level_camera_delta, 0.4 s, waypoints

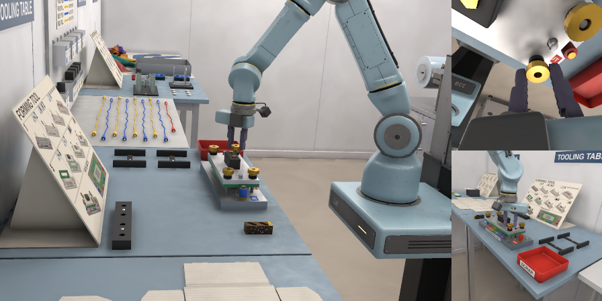R 67 388 1422, 0 100 0, -84 0 54, 26. Base. Camera 480, 2 27 96, 100 -7 0

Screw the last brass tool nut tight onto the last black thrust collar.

R488501493500606500474 B500500500
